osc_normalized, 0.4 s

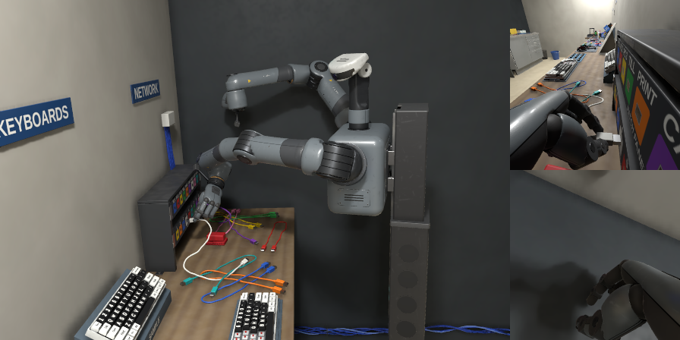R 593 -340 461, -16 -96 -24, 97 -20 15, 9, tips 25 28 124, 25 64 124, 6 44 75, -13 40 67. L 616 73 109, 44 38 -81, 61 -79 -4, 0, tips 22 -39 123, 25 -65 126, 6 -43 75, -13 -40 67. Base. Camera -139 1452 674, 34 -91 -25, -94 -34 -5

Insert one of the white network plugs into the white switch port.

[0.000, 0.000, 0.000, 0.000, 0.000, 0.000, 0.80, 0.000, 0.000, 0.000, 0.000, 0.000, 0.000, 0.000, 0.000, 0.000, 0.000, 0.000, 0.000, 0.030, 0.011, -0.002, 0.000, 0.000, 0.000, 1.00, 0.000, 0.000, 0.000, 0.000, 0.000, 0.000, 0.000, 0.000, 0.000, 0.000, 0.000, 0.000, 0.000, 0.000, 0.000]
